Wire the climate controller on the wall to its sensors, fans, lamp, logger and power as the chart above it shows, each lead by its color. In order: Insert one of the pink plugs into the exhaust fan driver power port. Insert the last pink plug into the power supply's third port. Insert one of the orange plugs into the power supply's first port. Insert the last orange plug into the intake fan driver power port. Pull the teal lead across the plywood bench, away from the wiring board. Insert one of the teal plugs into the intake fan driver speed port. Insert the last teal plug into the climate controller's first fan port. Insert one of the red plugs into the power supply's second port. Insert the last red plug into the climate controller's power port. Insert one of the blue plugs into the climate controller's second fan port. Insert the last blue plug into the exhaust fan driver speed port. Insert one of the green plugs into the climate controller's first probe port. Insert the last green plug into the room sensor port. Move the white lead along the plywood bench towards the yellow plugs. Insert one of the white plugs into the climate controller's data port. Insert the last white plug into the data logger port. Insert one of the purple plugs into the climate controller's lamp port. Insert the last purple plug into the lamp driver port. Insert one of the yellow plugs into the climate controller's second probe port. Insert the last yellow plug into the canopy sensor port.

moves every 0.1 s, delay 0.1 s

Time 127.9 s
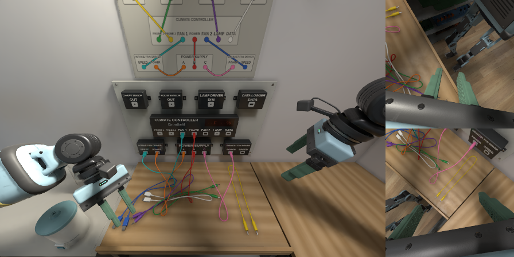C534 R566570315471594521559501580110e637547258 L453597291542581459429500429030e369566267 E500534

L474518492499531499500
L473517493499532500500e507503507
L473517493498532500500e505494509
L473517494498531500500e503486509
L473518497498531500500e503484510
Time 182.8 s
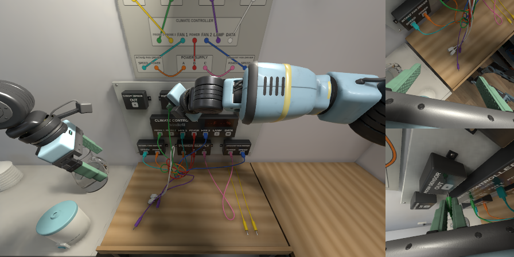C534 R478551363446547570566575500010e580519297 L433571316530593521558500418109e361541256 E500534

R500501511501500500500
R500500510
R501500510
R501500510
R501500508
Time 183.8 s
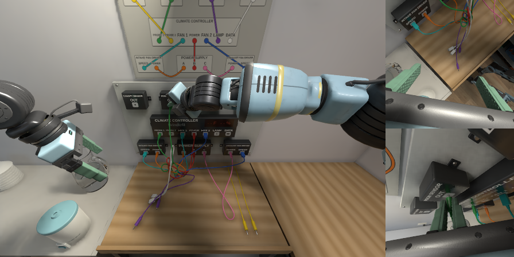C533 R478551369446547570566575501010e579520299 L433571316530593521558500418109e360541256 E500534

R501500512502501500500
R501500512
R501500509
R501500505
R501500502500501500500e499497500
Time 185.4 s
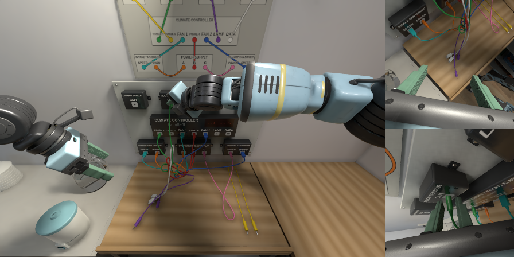C534 R479550367446546571566575502023e580519297 L437576317539587529559501419078e359545252 E500534

R516487470500500500540e522487488 L528536506517497477460
R515490467499499499540e520486487 L525531505516498480460
R513495467499497498540e519490488 L521525503514498483471
R512499468498496497540e519494489 L518523503512498485500
R516501473498495496540e521493487 L517520502510498488500
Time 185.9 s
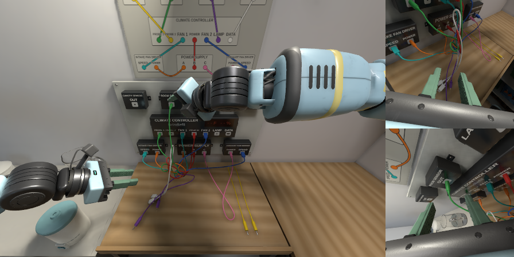C534 R487544352446547570567574502066e591513292 L451593321564557552563500422028e356554244 E500534

R520507481497492494529 L515517501508498490500e505529500
R522508485497491493500 L515514502508497491500
R523509486496490493500 L514516503507496492500
R526510485496489491500 L515515502507494492500e511542496
R535514484496485487500 L519513503507491493500e517549495
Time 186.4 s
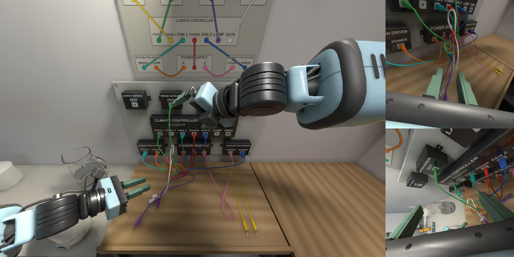C534 R497547342442555561573568507110e603512284 L459602322570537562566500425028e359570244 E500534

R545518482496482484500 L522512504507488494500e525558493
R552519481497479483500 L519509504506488496500e526552493
R556522479498477481500 L515507502503489497500
R558521478500476479500 L509503501502493498500
R558521478501476479500
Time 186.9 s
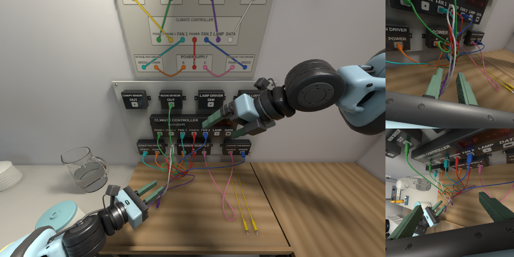C534 R522556331444575536583546532110e620518273 L469608323559521578579500439028e370594241 E500534

R559522479502477479500e523514476
R559521480504477480500e522511473
R557519482506478481500
R553517484507480483500
R541515488505484486500
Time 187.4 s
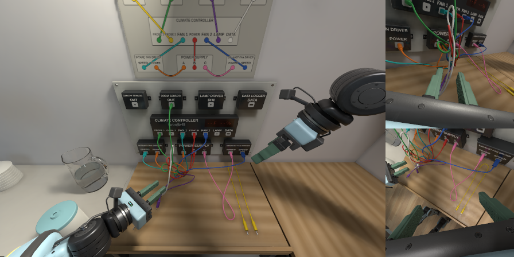C534 R553566320462590521571515569110e633527260 L470608324558520579581500441028e372597240 E500534

R528509492504489490500
R515505497
R506502499501499498500
hold
R500500501
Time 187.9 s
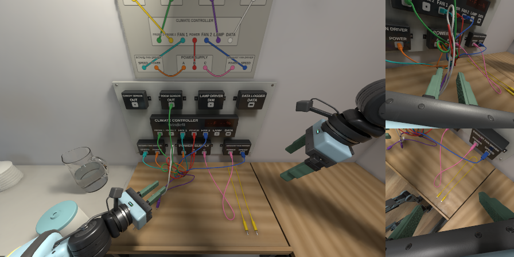C534 R566571316471593521559501581110e638531252 L470609323558520579581500441028e372597240 E500534

L500500501
L503501505
L507502509
L510503512
L511504513
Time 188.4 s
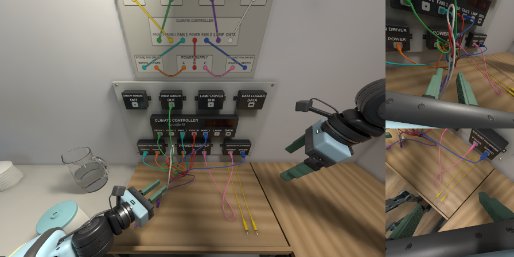C534 R566571316471593521559500581110e638531253 L471609326558520579581500441028e373598242 E500534

L510504512
L508502510
L505502506
hold
hold
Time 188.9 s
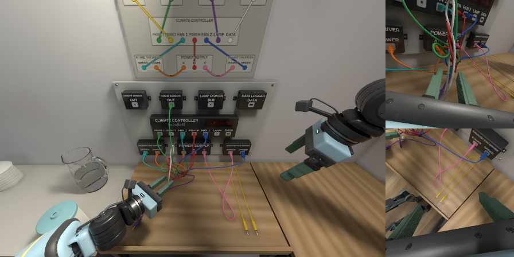C534 R566571316471593521559500580110e638531253 L476611331558520579581500441028e378601247 E500534

L500500500500500500472
L500500500
hold
hold
hold
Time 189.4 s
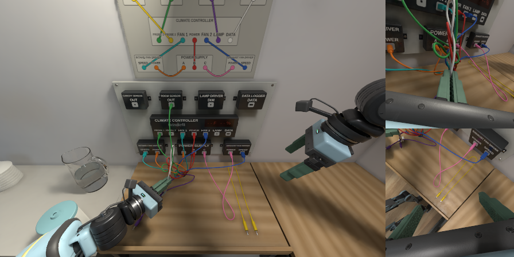C534 R566571316471593521559500580110e638531253 L476611331558520579581500441003e378601247 E500534

hold
L504494497500494500500
L508487493500488500500
L512481490499483501500e530526504
L513480489498480501500e543531508
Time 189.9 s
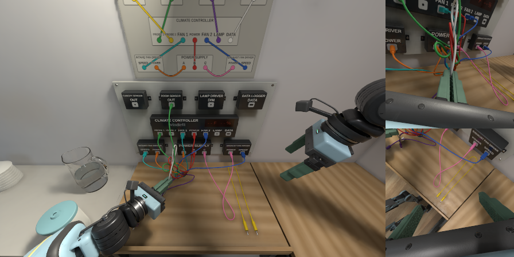C534 R566571316471593521559500580110e638531252 L478608330551520584585500448003e382605247 E500534

L514485490495476501500e561537509
L514493491492472502500e578537510
L514497491489470502500e587529510
L514500490487470501500e588518509
L514501490487471500500e587511500
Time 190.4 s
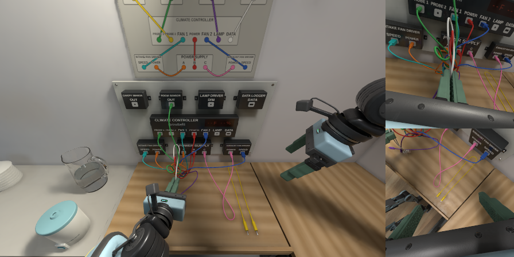C534 R566570316471593521559500580110e638531252 L485602324509532594600500490003e415622251 E500534

L513502490488473499500e585507486
L510501491491479498500e569503480
L507501493494486499500e547499483
L503501497497493500500e524499490
hold
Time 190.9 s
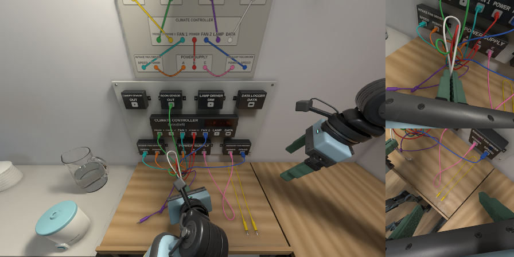C534 R566571316471593521559500580110e638531253 L490602320473549583595500532003e453625246 E500534

L500500500
hold
hold
hold
hold
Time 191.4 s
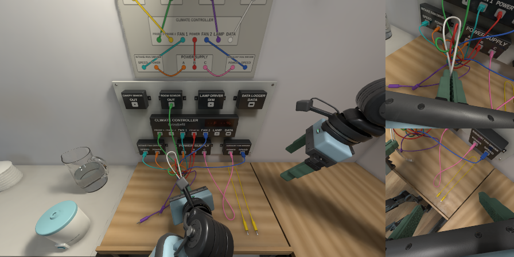C534 R566570316471593521559500580110e638531252 L491602319471549582594500534003e455625245 E500534

hold
L505499500499500494500e500498504
L510497500499501487500e503497505
L516495500498501480500e503496509
L522494500497502474500e504496510
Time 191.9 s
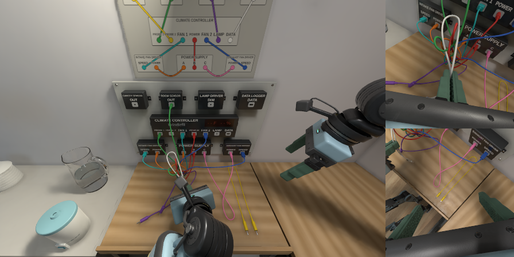C534 R566570316471593521559500580110e638531252 L493602320476553582594492533003e455624246 E500534

L525491500496502470500e502495512
L524494499496502471500e502497507
L518506499495500478500e499501499
L510521500493498485500e498504490
L504529501493497492500e496505487
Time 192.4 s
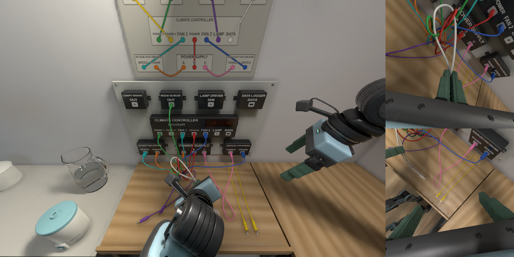C534 R566570316471593521559500580110e638531252 L504600319505563577581452534003e457623250 E500534

L500531501494497496500e494506486
L496529502496498498500e492506486
L494526503e493506483
L493525504499500500500
L493524503
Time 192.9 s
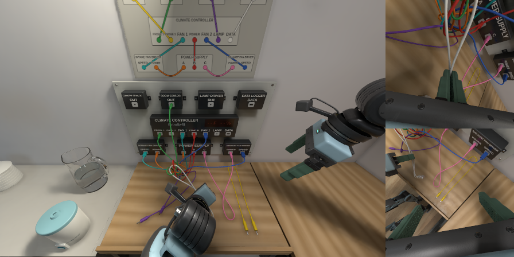C534 R566570316471593521559500580110e638531252 L504615320508569572575448542003e454626242 E500534

L493522503
L494519503
L496512502
hold
hold
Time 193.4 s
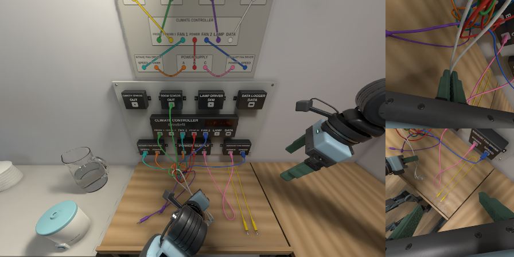C534 R566571316471593521559500580110e638531252 L501626322508569572575449542003e448628238 E500534

L500500500
L499500501
L494503504498500499500
L488506508496501499500
L484508511495501499500
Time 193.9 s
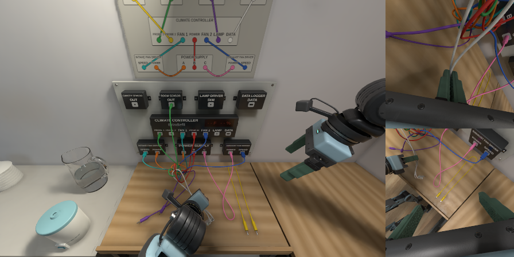C534 R566571316471593521559500580110e638531253 L500626323508570571575449542003e448628238 E500534

L484509512495501498500
L485511511495501498500
L487512510496501498500
L489513509497500498500e489500504
L491512507497500499500
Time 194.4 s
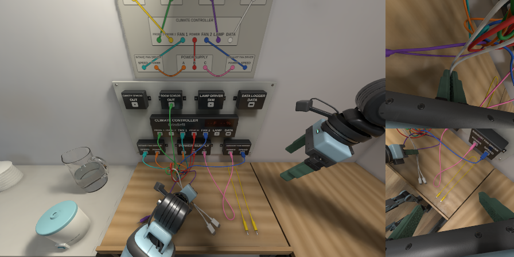C534 R566571316471593521559500580110e638531252 L492631328512576564574450545003e444628240 E500534

L494507504
L498503501
hold
hold
hold
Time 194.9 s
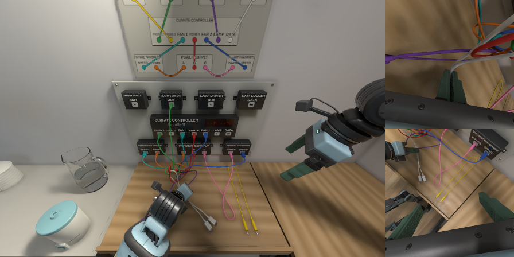C534 R566571316471593521559500580110e638531252 L489635330513577562573451547003e441628241 E500534

hold
L500500500500501499529
hold
L500500500500500500500
hold
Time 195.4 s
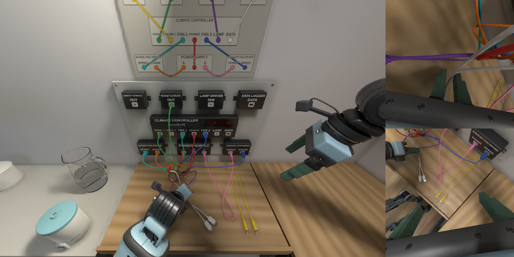C534 R566571316471593521559500580110e638531252 L489635330514577562573450546022e441628241 E500534

L500497498
L498490492
L497482486
L497476483
L497472482
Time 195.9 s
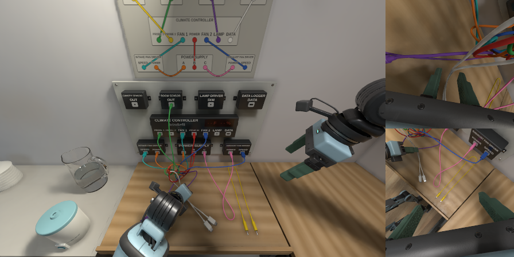C534 R566571316471593521559500580110e638531252 L488631327513577562573450546032e441628240 E500534

L496468482
L496467484
L497472488e507497512
L498479492e505497511
L499490496
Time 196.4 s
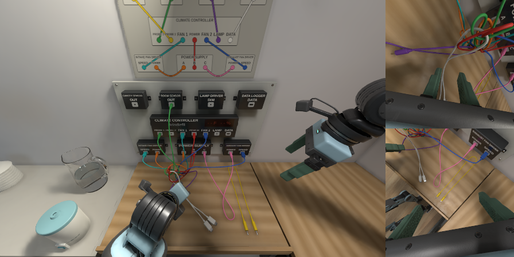C534 R566570316471593521559500580110e638531253 L487615318514577562573450546032e444627243 E500534

hold
L500500500
hold
R499501498500498500460 L499498500499501500540
R496502492500493500460 L494495500499505502540
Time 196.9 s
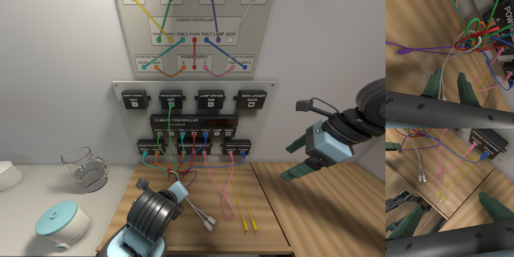C534 R566570316471593521559500581110e638531252 L486612317513578562574450546032e445627244 E500534

R492503488500489501460 L489491500498509503540
R491504486500487501460e501498496 L487490500498511503540
R491504486500486501460e501499497 L487490499498512503540
R491504486500486501468 L489489500498512503534e473492523
R491505485500485500500 L487488500498513503500e441481541
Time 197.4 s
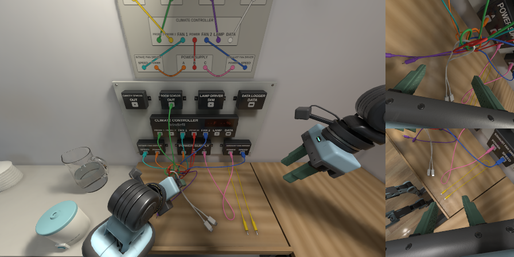C534 R562572309466593514540501592041e638531251 L481607317520580556583456534098e441625249 E500534

R487506481500479501500 L479484500497517505500e424468547
R483509477499474501500 L471481498496522507500e431463539
R482510475500470502500 L469476498497525508500e439458530
R482512474500469502500 L468475498497527509500e439453523
R482512476499468502500 L467473499498528510500e439447516
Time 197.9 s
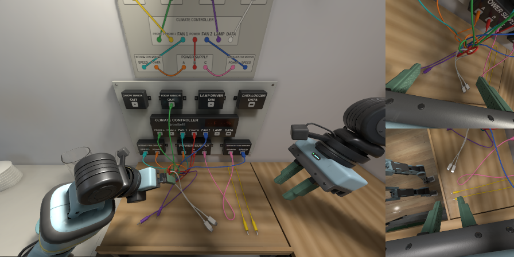C534 R555576299461592499502502600031e638533253 L469598316528585545594466506110e409610269 E500534

R482512478499468501500 L466474499499528509500e442444507
R483513481499468501500 L465474499500528509500e446444499
R483514482499468501500 L465474500501528509500e452444493
R484514485499468502500 L466473500503528509500e459446488
R484515487499468502500 L466474500504527509500e470458487
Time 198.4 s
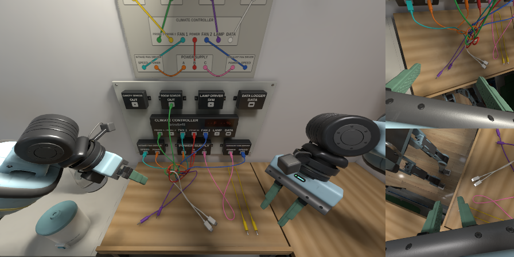C534 R545584287467591473441502580031e632533264 L449583316531591528587485453110e379581272 E500534

R484516489499468502500 L467475500504526508500e477467486
R484516491499468501500 L470478500504524507500e483473487
R485517494499468501500 L477482501504519505500e489482490
R485518496499468501500 L484488501503513503500
R485520499499468501500 L491494501501506502500
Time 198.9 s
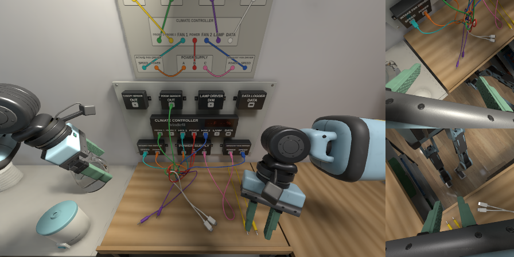C534 R536593282486589456405501532031e619535281 L434572316530593522561499421110e367564265 E500534

R485520502499468501500 L497498500500502501500
R485520503499468501500
R485519504499469500500e459509524
R486520504499469499500e458508521
R486520505499468499500e458509518
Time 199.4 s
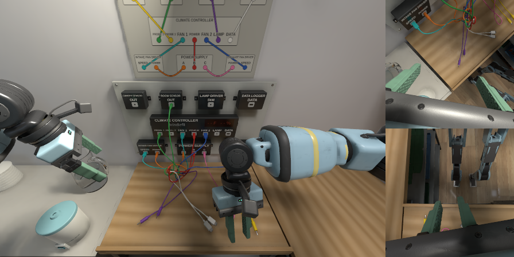C534 R529602282510588453402500479031e599541296 L433571316530593521558500419110e367563264 E500534

R486521507499468499500e458511515
R486524510499468499500e458512512
R487528518499472499500e462515509
R488534527499477499500e466517506
R493537533500484500500e475519503
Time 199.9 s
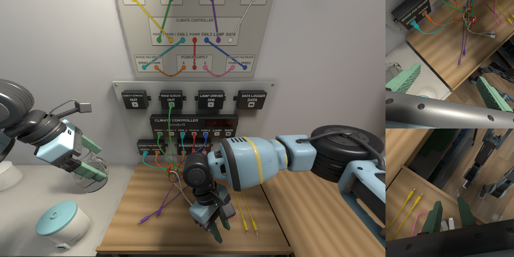C534 R521616289538586465433500426031e577547303 L433570316529593521558500419110e367563265 E500534

R497534537501492500500e483517500
R500528531500497500500e489515500
R500521523e492511500
R500512513
hold
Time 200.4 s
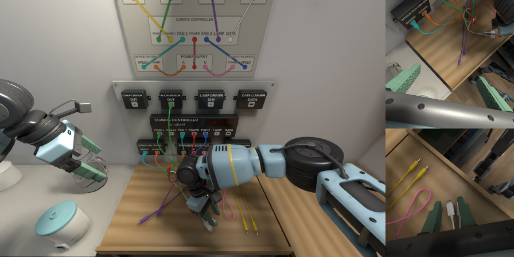C534 R520630303543585469442499418031e567556304 L433570316529593521558500419110e367563264 E500534

hold
hold
R495507507500500499492
R490515512499500498500
R488519512499500498500
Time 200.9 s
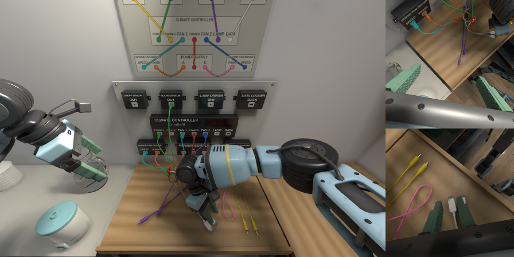C534 R518633307543585469442500419023e565557304 L433570316530593521558500419110e366563265 E500534

R491518510499500498500
R494517506
R496515502500500500512
R495509496
R495504492
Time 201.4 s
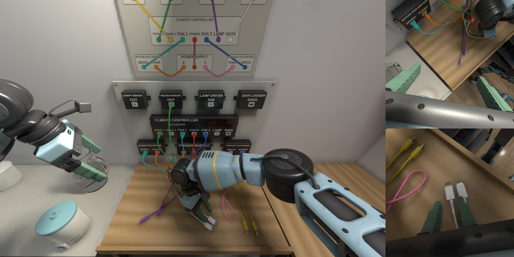C534 R514641310545583468442500419031e556564302 L433570316530593521558500419110e367563265 E500534

R500501500
hold
hold
hold
hold
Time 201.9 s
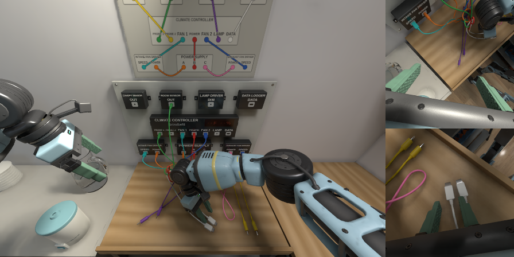C534 R514642310545583468442500419035e556564302 L433570316530593521558500419110e367563265 E500534

hold
R500498499
R499497498
R497498495
R495500493
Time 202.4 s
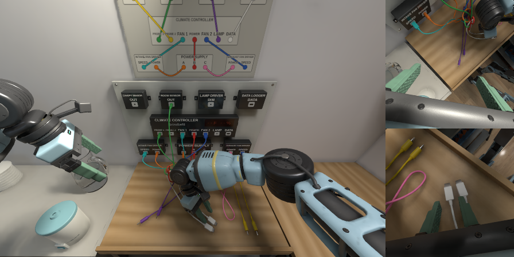C534 R514641310545584468442500419035e556564303 L433570316530593521558500419110e367563265 E500534

R496500495
R499500499500500500491
R503500502
R506500504
R505500503
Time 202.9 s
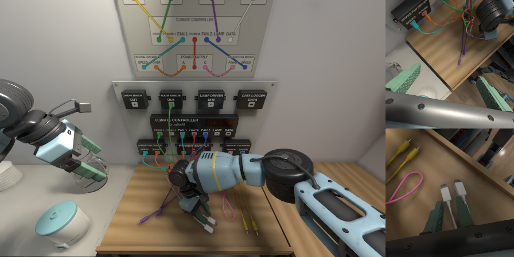C534 R514641308545584468442500419026e556564302 L433570316530593521558500419110e367563264 E500534

R504500500
R505500497
R507500495
R508500494
R509500494
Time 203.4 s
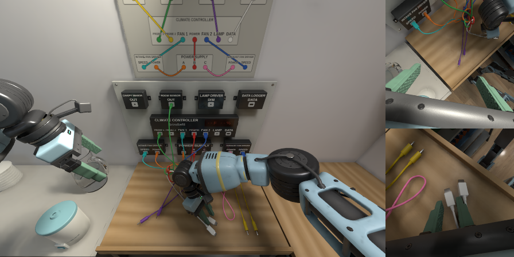C534 R517641307545584468442500419026e559564303 L433570316530593521558500419110e367563264 E500534

R507502495
R504503497
R502503498
hold
hold
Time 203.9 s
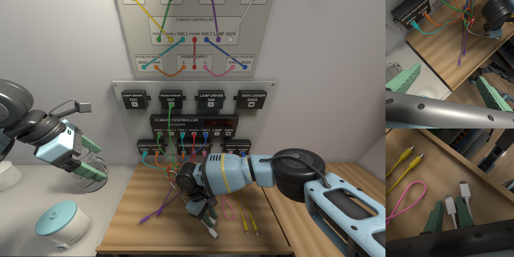C534 R519642306545584468442500419026e562564303 L433570316530593521558500419110e367563264 E500534

hold
hold
hold
R500503498
R500506496501500501500
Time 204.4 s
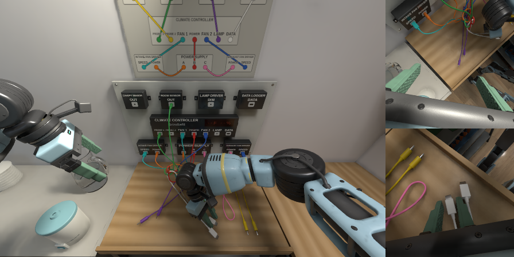C534 R519642306545584468442500419026e562564303 L433570316530593521558500419110e367563264 E500534

hold
R501506497
hold
hold
R501501497
R501498496
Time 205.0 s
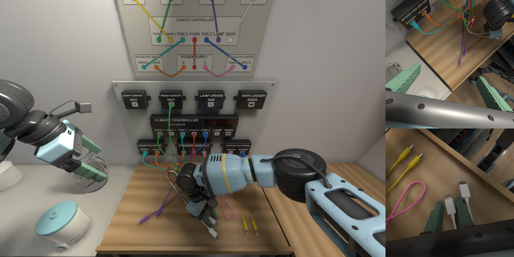C534 R519642306544584469442500419025e563564303 L433570316530593521558500419110e367563265 E500534

R502498496
R502501498
R502506498
R501508499
R501509499
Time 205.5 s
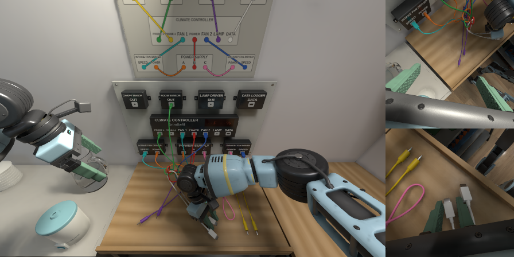C534 R520642304544584469442500419026e564564303 L433570316530593521558500419110e367563265 E500534

hold
hold
hold
R502501499e501496501
R503493498
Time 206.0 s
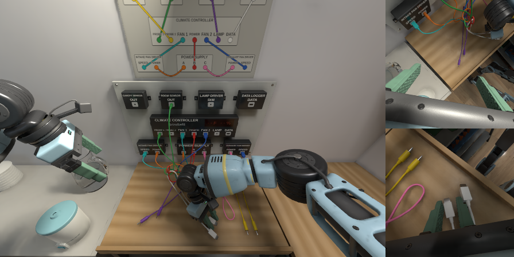C534 R520642304544584468442500419026e564564303 L433570316530593521558500419110e367563265 E500534

R504483498
R503477499
R502478499
R501484499
R501491500
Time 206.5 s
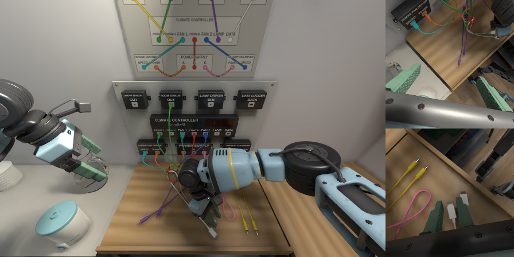C534 R521633303544584469442500419026e567559304 L433570316530593521558500419110e367563265 E500534

hold
hold
R500500499
L500500500
hold
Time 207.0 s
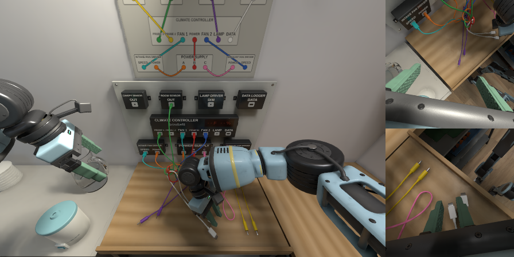C534 R522632303544584469442500419026e568558304 L433570316530593521558500419110e367563265 E500534

hold
R496509505500500500503
R492517508
R492520507
R494518506
R497517503e492507499
